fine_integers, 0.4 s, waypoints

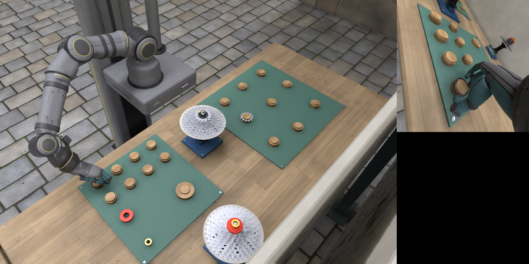R 317 -412 13, 0 0 -100, 82 57 0, 31, tips 13 9 91, 13 69 91, 5 37 62. Base. Camera 915 -550 892, -45 46 -77, 70 71 1
31745,-41183,1300,-14556,-27827,-73,3125,1254,911,9085,1280,6914,9106,484,3677,6193,0,0,0

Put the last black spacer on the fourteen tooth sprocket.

31758,-41165,1204,-14547,-27835,-64,2398,1354,1411,9085,1380,6414,9206,484,3673,6283,16,15,-1
